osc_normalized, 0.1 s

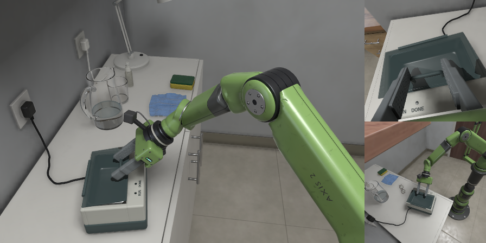R 606 22 135, 52 56 -64, 73 -68 0, 53. Camera 97 335 725, 53 -58 -61, -74 -67 0

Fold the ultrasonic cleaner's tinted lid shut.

[0.001, -0.001, -0.014, 0.006, -0.004, 0.000, 0.05]
